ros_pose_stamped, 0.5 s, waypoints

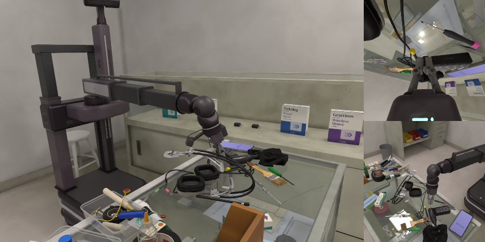R 1038 -135 44, 24 23 -94, -79 61 -6, 4. Camera 1438 -846 396, -61 75 -26, 78 63 -3
pose: {position: {x: 1.0381, y: -0.1348, z: 0.0439}, orientation: {x: -0.440, y: 0.882, z: 0.049, w: 0.162}}
gripper: {position: 0.0038}

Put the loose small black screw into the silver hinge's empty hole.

pose: {position: {x: 1.0240, y: -0.1497, z: 0.0774}, orientation: {x: -0.011, y: 0.941, z: 0.203, w: 0.271}}
gripper: {position: 0.0004}
